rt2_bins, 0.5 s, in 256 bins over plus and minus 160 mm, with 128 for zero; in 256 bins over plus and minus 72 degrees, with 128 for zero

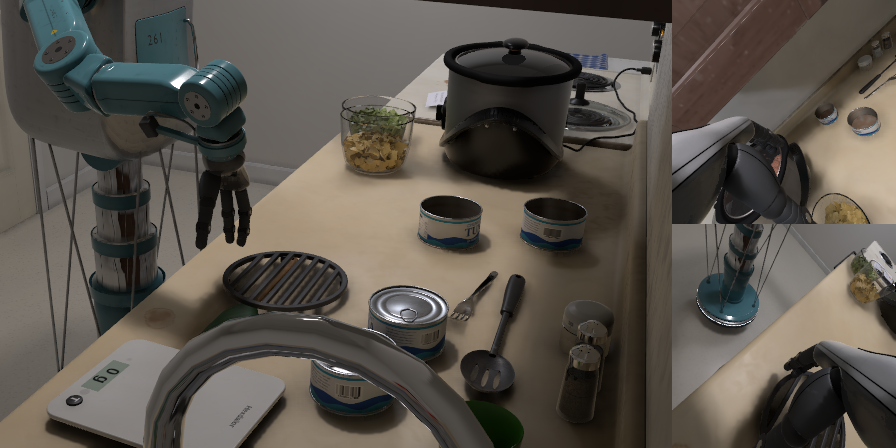R 498 -513 72, 4 -35 -94, -3 94 -35, 96, tips 15 -12 123, 22 106 124, 4 106 125. L 570 -1 380, 0 0 -100, -100 0 0, 96, tips 15 12 123, 21 -106 124, 4 -106 125. Camera 988 -1479 573, -28 87 -40, 94 33 4

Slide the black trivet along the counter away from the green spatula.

0 148 112 130 139 125 71 0 128 128 128 128 128 128 128 128 128 128 128 128 128 128 128 0 128 128 128 128 128 128 128 128 128
